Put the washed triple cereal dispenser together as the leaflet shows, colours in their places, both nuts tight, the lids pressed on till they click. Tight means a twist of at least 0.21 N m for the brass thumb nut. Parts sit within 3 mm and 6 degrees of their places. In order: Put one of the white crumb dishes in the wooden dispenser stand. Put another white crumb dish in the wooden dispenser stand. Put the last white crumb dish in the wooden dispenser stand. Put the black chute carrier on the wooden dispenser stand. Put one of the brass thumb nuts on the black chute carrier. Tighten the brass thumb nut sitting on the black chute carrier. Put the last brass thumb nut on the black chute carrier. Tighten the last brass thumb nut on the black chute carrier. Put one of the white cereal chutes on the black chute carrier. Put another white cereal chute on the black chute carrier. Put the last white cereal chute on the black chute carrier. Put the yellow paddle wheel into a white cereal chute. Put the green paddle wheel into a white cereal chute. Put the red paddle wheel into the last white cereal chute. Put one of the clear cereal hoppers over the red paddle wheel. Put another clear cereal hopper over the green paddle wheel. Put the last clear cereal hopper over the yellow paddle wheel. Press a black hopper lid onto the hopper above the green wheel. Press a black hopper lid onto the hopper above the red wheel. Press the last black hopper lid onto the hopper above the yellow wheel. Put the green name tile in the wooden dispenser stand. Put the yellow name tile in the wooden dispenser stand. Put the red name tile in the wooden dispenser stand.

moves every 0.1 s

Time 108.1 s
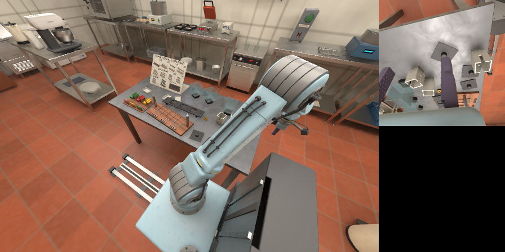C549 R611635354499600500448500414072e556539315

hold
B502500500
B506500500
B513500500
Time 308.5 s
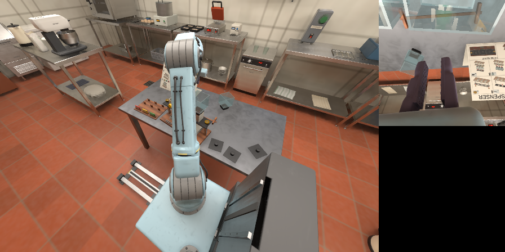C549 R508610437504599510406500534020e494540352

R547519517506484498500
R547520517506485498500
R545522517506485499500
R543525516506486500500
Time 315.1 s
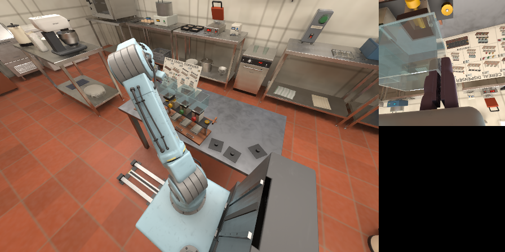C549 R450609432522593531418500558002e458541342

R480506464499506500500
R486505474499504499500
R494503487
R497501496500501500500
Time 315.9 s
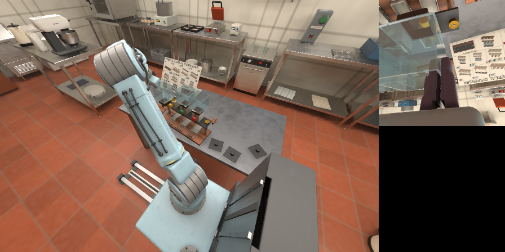C549 R446611426524593529422500562002e454539335

R518501522
R519501523
R520501524
R520501524
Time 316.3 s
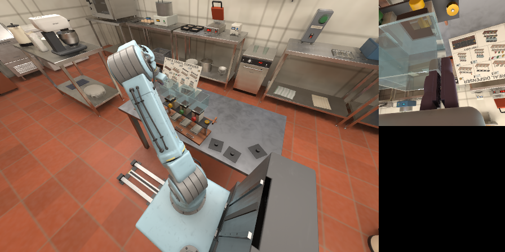C549 R454612436523593529422500562002e457542342

R516500519500499500500
R511501513
R505502507
R502504502
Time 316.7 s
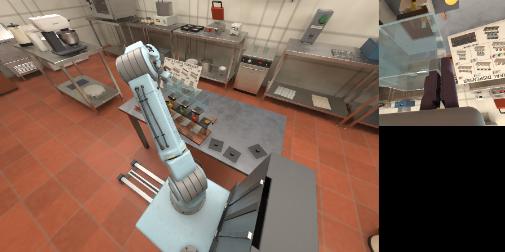C549 R458613441523593529421500561002e460545347

R500506500
R500507499
R499508500
R500507500
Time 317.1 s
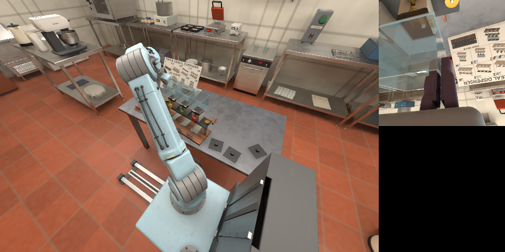C549 R458616441523593529421500561002e459546348

R500505500
hold
hold
hold
R500501500500500500514
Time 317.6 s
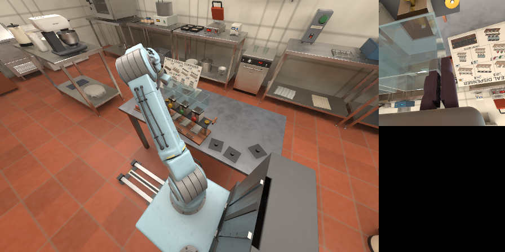C549 R458617441523593530421500561002e459546348

R500501500500500500510
hold
hold
R500497500
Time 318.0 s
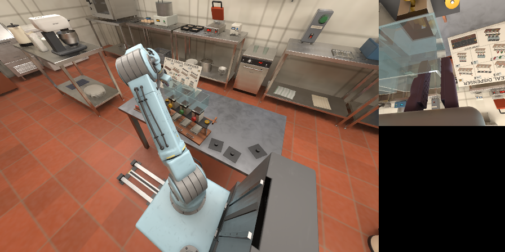C549 R458617441523593530421500561016e459546348

R499490501
R499482501
R500474500
R501476494499500500526
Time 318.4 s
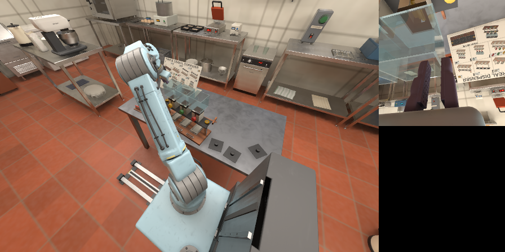C549 R458610441523593530421500561016e460545347

R504486486499500501500
R508497475498499502500
R512504462497497502500
R515511454497497502500
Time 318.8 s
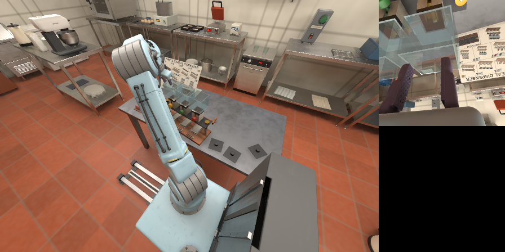C549 R462607430521594527420500560042e463537339

R517519453496497503500
R519527455496497503500
R520531458496497502500
R521533460496497502500
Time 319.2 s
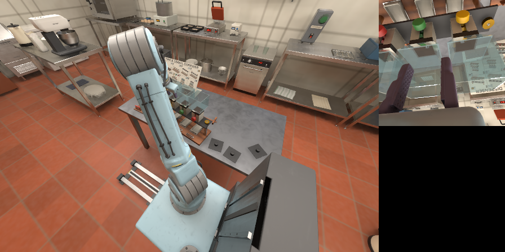C549 R470618411516596523417500556042e470529328

R524533463496497503500
R527533464496497502500
R528534466496497502500
R530535468496497502500
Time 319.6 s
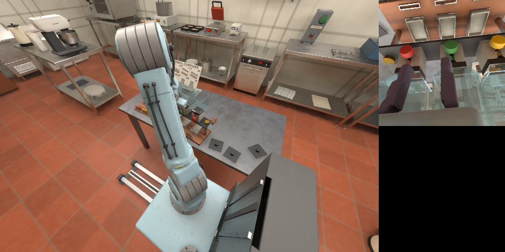C549 R481632395511598519415500552042e476526327

R533534470496497502500
R534534472496497502500
R536534475496497502500
R537534476496497502500
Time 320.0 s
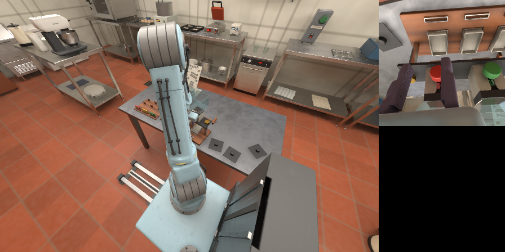C549 R496648383508599514412500548042e486528333

R538534476496497502500
R539533478496497502500
R541532482496497502500
R543533484496497502500
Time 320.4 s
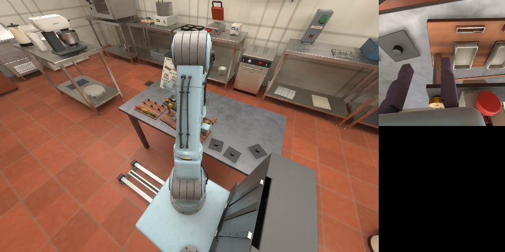C549 R513662374504600508410500544042e504534344

R544533486496497502500
R543531489496497501500
R543529491496497501500
R538525492497498501500
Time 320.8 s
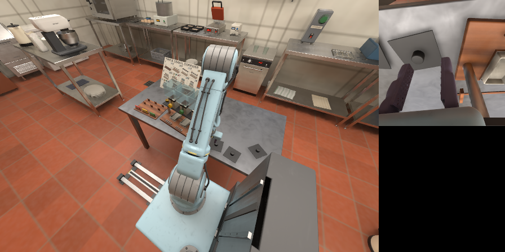C549 R532676369501600502408500539042e525545352

R530519494498499501500
R518512497499499500500
R507505499
hold
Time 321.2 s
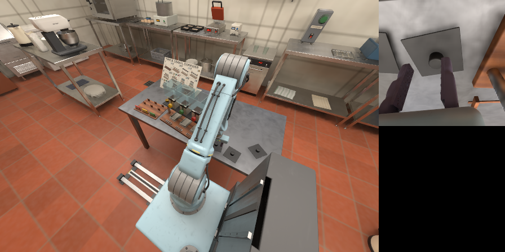C549 R540682367500600500407500538042e534550354

R500499500500500500500
hold
R500500500
R501503504
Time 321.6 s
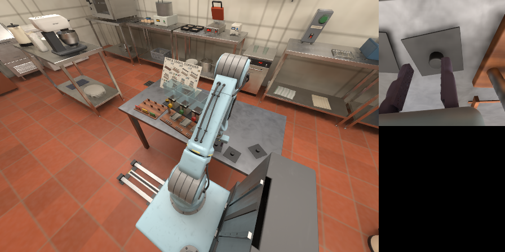C549 R541682367500600500407500538042e534550354

R504507512
R505512514
R503517509
R502518503
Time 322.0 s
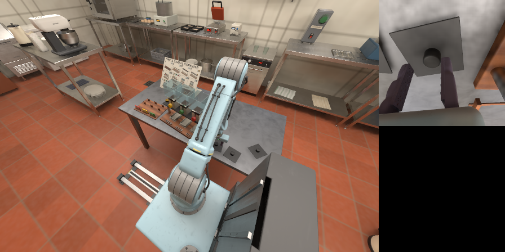C549 R542687372500600500407500538042e535555358

R502515500
R502509499
hold
hold
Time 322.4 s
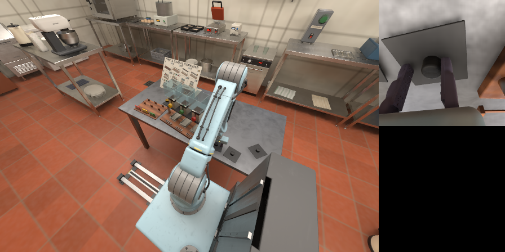C549 R543691372500600500407500538042e537559360

R500500500500500500460
R500500500500500500460
R500500500500500500460
R500500500500500500466
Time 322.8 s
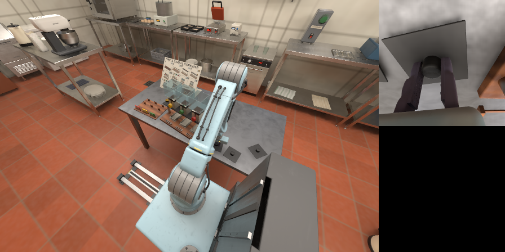C549 R543691372500600500407500538025e537559360

hold
hold
hold
hold
R499488501
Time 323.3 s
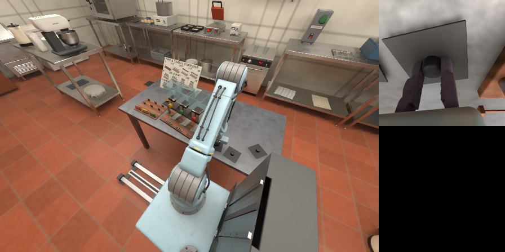C549 R543691372500600500407500538024e537559360

R498474502
R495461503500501500500
R494454504
R493450505500501500500
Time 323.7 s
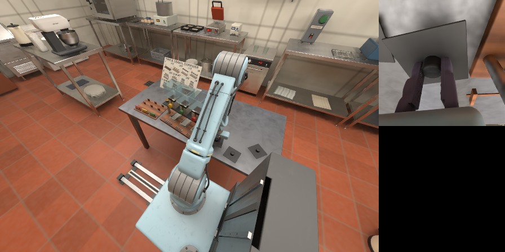C549 R541676373500600500408500539024e531546352

R493448505e480464466
R492449506499501501500
R492449507
R490449508500501500500
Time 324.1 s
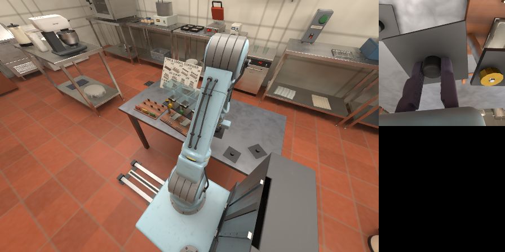C549 R538653376500600500408500540024e521532337

R489450508500502500500
R489450509500502500500
R489451509500502500500
R488450509
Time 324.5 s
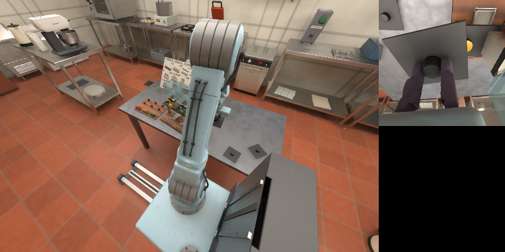C549 R533631379500600500410500543024e512524324

R488450509500501500500
R489450509500502500500
R488452509
R484459512499502501500
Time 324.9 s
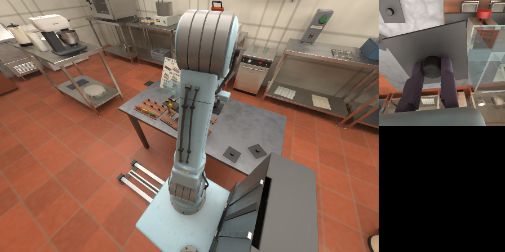C549 R528609383500600500411500545024e506520314

R478467517499503501500
R470480524500505500500
R463491529500505500500
R460498532500505500500
